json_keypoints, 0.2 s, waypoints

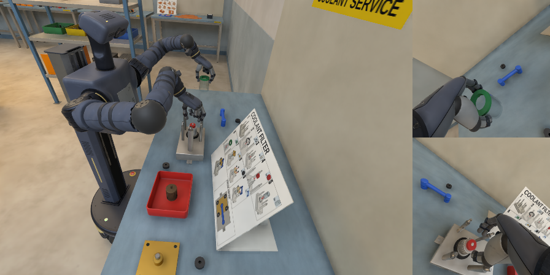R 430 -3 993, 0 0 -100, 100 3 0, 41, tips 15 18 125, 24 75 126, 7 75 125, -10 41 65, -22 40 58. L 429 327 1045, 0 0 -100, -99 -11 0, 51, tips 15 -14 124, 24 -80 126, 6 -79 125, -10 -42 56, -22 -42 51. Base. Camera 571 -768 1497, -7 78 -62, 99 14 6
{"right": {"points": [429.5, -3.5, 1113.2, 399.3, -4.1, 993.1, 460.7, -2.4, 993.3], "thumb": [14.9, 18.2, 124.9], "index": [23.7, 74.8, 125.7], "middle": [6.6, 74.5, 125.4], "ring": [-9.9, 40.5, 65.1], "little": [-21.7, 39.7, 58.3]}, "left": {"points": [429.4, 326.8, 1164.7, 393.9, 322.7, 1044.8, 464.0, 330.5, 1044.6], "thumb": [15.1, -13.9, 124.3], "index": [23.8, -79.6, 125.6], "middle": [6.4, -79.1, 125.1], "ring": [-10.3, -42.1, 56.2], "little": [-21.8, -41.5, 50.7]}, "base": [0.0, 0.0, 0.000]}

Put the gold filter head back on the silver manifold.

{"right": {"points": [430.9, -16.7, 1141.0, 400.2, -17.9, 1021.1, 461.1, -16.8, 1021.0], "thumb": [14.8, 19.0, 124.8], "index": [23.6, 75.5, 125.6], "middle": [6.7, 74.5, 125.4], "ring": [-9.9, 40.4, 64.8], "little": [-20.7, 39.7, 59.1]}, "left": {"points": [429.0, 287.4, 1171.5, 400.8, 284.4, 1051.6, 456.1, 290.4, 1051.4], "thumb": [16.1, -31.3, 121.6], "index": [22.8, -69.7, 124.6], "middle": [6.4, -70.2, 123.3], "ring": [-10.5, -42.3, 56.0], "little": [-21.4, -41.5, 50.7]}, "base": [-0.2, 0.0, 0.000]}
